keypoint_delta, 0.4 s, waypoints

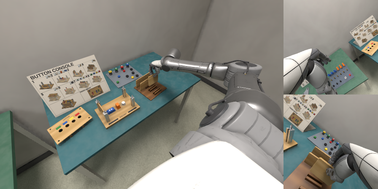R 89 561 716, -4 100 4, -70 -6 72, 1, tips 18 44 131, 24 62 134, 5 61 133, -11 43 71. L -610 132 -159, 0 100 0, 62 0 -79, 104, tips 9 10 133, 25 -112 135, 7 -113 135, -11 -113 131. Base. Head -38 47. Camera 1512, 0 73 68, 100 0 0

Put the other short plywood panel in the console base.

R455438467498499504497500488t503512495i499494498m500495498r500500500 L500500500 B500500500 E501500
